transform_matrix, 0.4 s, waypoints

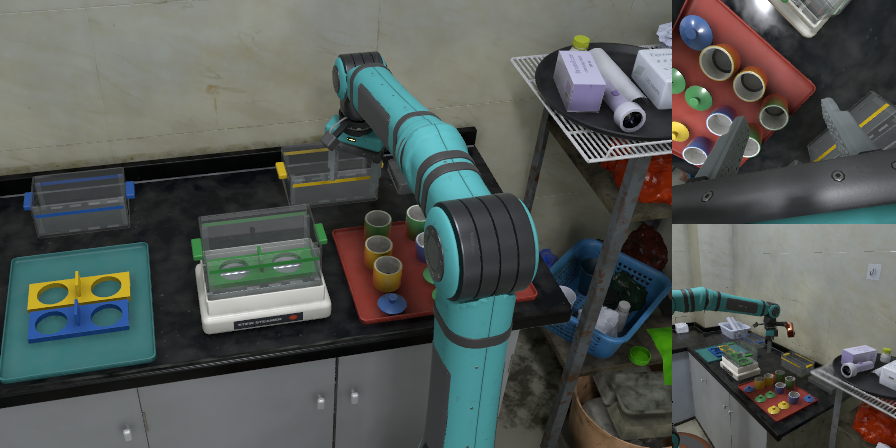R 610 248 930, -1 1 -100, 23 97 1, 73. Base. Camera -653 77 1893, 75 12 -65, 18 -98 2
matrix: -0.972 0.234 -0.008 0.610 0.234 0.972 0.012 0.248 0.010 0.010 -1.000 0.930; gripper: 0.073
base: 0.000 0.000 0.000

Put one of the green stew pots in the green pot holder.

matrix: -0.907 0.422 -0.001 0.660 0.422 0.907 0.006 0.199 0.003 0.005 -1.000 0.853
